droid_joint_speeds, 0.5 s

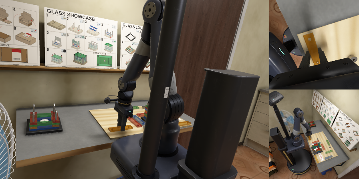R joints -13 23 132 0 25 104, 288 54 39, 1 0 -100, 100 -3 1, 29. Torso joints 527. Base. Camera -428 488 463, 80 -54 -26, -52 -84 14

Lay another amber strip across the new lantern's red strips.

[-0.38, -0.08, -0.47, -0.02, 0.55, 0.42, 0.83, 0.000, 0.000, 0.000, 0.000]
